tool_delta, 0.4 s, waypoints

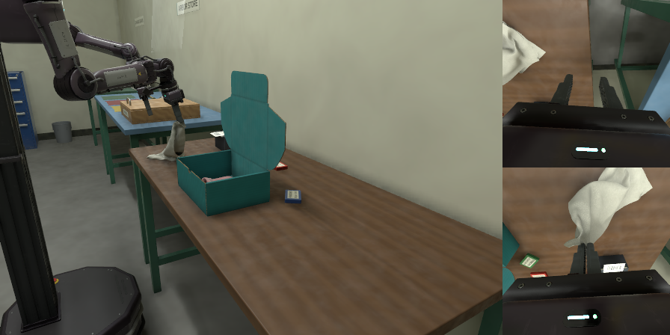R -289 267 1358, 21 97 14, -48 -3 88, 2. L -483 283 1615, 22 97 2, -33 6 94, 44. Base. Camera 446, 0 33 94, 100 0 0

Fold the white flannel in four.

R488546463500499500498 L500501500 B500500500
